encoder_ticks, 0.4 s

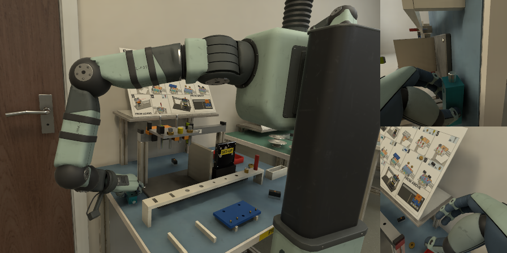R joints 155 34 8 107 -17 -35 -18, 481 -148 391, -28 50 -82, 87 50 0, 29, tips 12 18 105, 20 60 105, 5 61 105, -8 34 55. L joints 73 72 1 85 -72 -31 -158, 265 395 22, 67 -16 -73, 4 98 -18, 21, tips 13 -22 104, 20 -56 105, 6 -57 105, -9 -36 47. Torso joints 778. Base. Camera -414 470 401, 91 -37 -21, -37 -93 5
3809,2440,2138,3266,1856,1652,1842,29,12,18,105,20,60,105,5,61,105,-8,34,55,2877,2868,2056,3015,1229,1694,250,21,13,-22,104,20,-56,105,6,-57,105,-9,-36,47,778,0,0,2048

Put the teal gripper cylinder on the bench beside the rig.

3809,2440,2138,3266,1856,1652,1841,29,13,18,104,20,60,105,5,61,105,-8,34,55,2877,2860,2053,3016,1240,1707,244,7,15,-40,98,19,-47,103,5,-48,102,-9,-36,47,778,0,0,2048
